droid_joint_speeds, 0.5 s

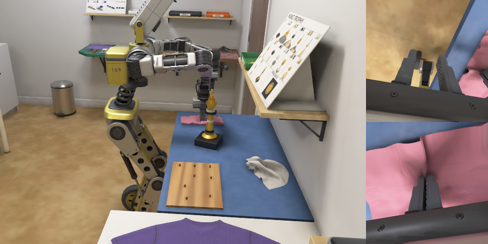R joints 99 6 -128 97 -84 52 -4, 381 -11 14, 0 0 -100, 100 -1 0, 2. L joints 85 44 -89 101 -94 88 56, 450 185 122, 0 0 -100, -1 -100 0, 33. Torso joints 389. Base. Camera 204 -1715 751, 4 91 -41, 100 -3 2

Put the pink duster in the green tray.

[0.09, 0.04, 0.06, 0.07, 0.06, 0.06, -0.01, 1.00, 0.00, 0.00, 0.00, 0.00, 0.00, 0.00, 0.00, 0.70, 0.000, 0.000, 0.000, 0.000]
